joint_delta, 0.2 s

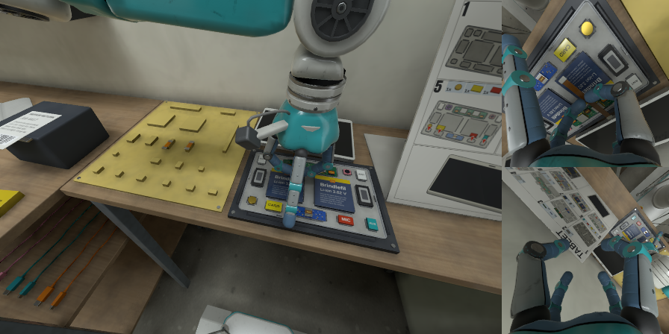R joints 117 52 -84 98 110 -102 -23, 442 -182 382, 10 -26 -96, 1 97 -26, 60, tips 0 -37 123, 36 0 123, 0 36 123, -36 0 123. L joints 70 17 -78 92 68 -85 -2, 376 -3 27, 0 0 -100, 1 100 0, 3, tips 0 8 111, 93 0 111, 0 -9 111, -89 0 115. Torso joints 428. Base. Head 13 46. Camera 156 18 258, 68 16 -72, 22 -97 0

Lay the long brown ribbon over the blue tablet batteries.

R500499500499500500500499t500500500i500500500m500500500r500500500 L498456491479487501523497t500499499i500500500m500503498r496500496 E499499
